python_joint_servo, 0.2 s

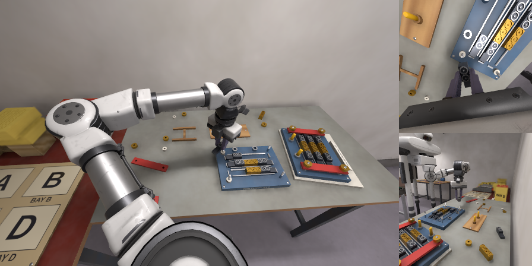R joints -41 105 83 122 75 88 -28, 612 -150 108, 1 0 -100, -81 -59 -1, 20. Torso joints 609. Base. Camera 250 -12 553, 70 -11 -71, -15 -99 0
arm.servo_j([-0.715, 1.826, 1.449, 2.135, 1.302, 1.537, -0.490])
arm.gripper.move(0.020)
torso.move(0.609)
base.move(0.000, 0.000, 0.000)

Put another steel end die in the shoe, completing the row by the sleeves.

arm.servo_j([-0.621, 1.797, 1.405, 2.219, 1.295, 1.565, -0.248])
arm.gripper.move(0.012)
torso.move(0.608)
